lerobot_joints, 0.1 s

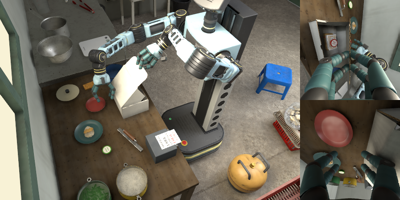R joints 83 8 -70 45 -92 79 34, 631 -8 86, 9 41 -91, -100 1 -10, 54, tips 19 -36 131, 19 34 131, -19 36 131, -19 -36 131. L joints 127 17 -95 126 73 -92 -70, 422 -2 242, 78 2 -62, 62 2 78, 0, tips 19 6 130, 19 -7 130, -19 -7 130, -19 6 130. Torso joints 575. Base. Camera 722 821 1012, -25 -59 -77, -92 39 0
{"right_j1.pos": 82.6, "right_j2.pos": 7.6, "right_j3.pos": -70.5, "right_j4.pos": 44.6, "right_j5.pos": -91.9, "right_j6.pos": 79.2, "right_j7.pos": 33.5, "right_grip.pos": 48, "right_thumb_x.pos": 18.6, "right_thumb_y.pos": -36.1, "right_thumb_z.pos": 131.1, "right_index_x.pos": 18.6, "right_index_y.pos": 33.6, "right_index_z.pos": 130.5, "right_middle_x.pos": -18.6, "right_middle_y.pos": 35.7, "right_middle_z.pos": 131.3, "right_ring_x.pos": -18.6, "right_ring_y.pos": -35.8, "right_ring_z.pos": 130.8, "left_j1.pos": 126.5, "left_j2.pos": 17.2, "left_j3.pos": -95.5, "left_j4.pos": 125.5, "left_j5.pos": 73.1, "left_j6.pos": -91.6, "left_j7.pos": -70.0, "left_grip.pos": 0, "left_thumb_x.pos": 18.6, "left_thumb_y.pos": 5.7, "left_thumb_z.pos": 130.2, "left_index_x.pos": 18.6, "left_index_y.pos": -6.6, "left_index_z.pos": 130.1, "left_middle_x.pos": -18.6, "left_middle_y.pos": -6.5, "left_middle_z.pos": 130.5, "left_ring_x.pos": -18.6, "left_ring_y.pos": 6.0, "left_ring_z.pos": 130.1, "t1.pos": 574.8, "forward.pos": 0.0, "left.pos": 0.0, "turn_left.pos": 0.0}

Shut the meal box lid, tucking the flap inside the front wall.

{"right_j1.pos": 82.6, "right_j2.pos": 7.4, "right_j3.pos": -70.5, "right_j4.pos": 44.1, "right_j5.pos": -91.9, "right_j6.pos": 79.1, "right_j7.pos": 33.4, "right_grip.pos": 50, "right_thumb_x.pos": 18.6, "right_thumb_y.pos": -36.8, "right_thumb_z.pos": 130.4, "right_index_x.pos": 18.6, "right_index_y.pos": 35.9, "right_index_z.pos": 131.5, "right_middle_x.pos": -18.6, "right_middle_y.pos": 36.7, "right_middle_z.pos": 131.1, "right_ring_x.pos": -18.6, "right_ring_y.pos": -36.7, "right_ring_z.pos": 131.5, "left_j1.pos": 126.3, "left_j2.pos": 13.3, "left_j3.pos": -100.4, "left_j4.pos": 130.7, "left_j5.pos": 64.7, "left_j6.pos": -93.9, "left_j7.pos": -60.6, "left_grip.pos": 0, "left_thumb_x.pos": 18.6, "left_thumb_y.pos": -5.9, "left_thumb_z.pos": 124.2, "left_index_x.pos": 18.6, "left_index_y.pos": 10.1, "left_index_z.pos": 120.9, "left_middle_x.pos": -18.6, "left_middle_y.pos": 11.2, "left_middle_z.pos": 120.4, "left_ring_x.pos": -18.6, "left_ring_y.pos": -10.6, "left_ring_z.pos": 121.3, "t1.pos": 574.4, "forward.pos": 0.0, "left.pos": 0.0, "turn_left.pos": 0.0}
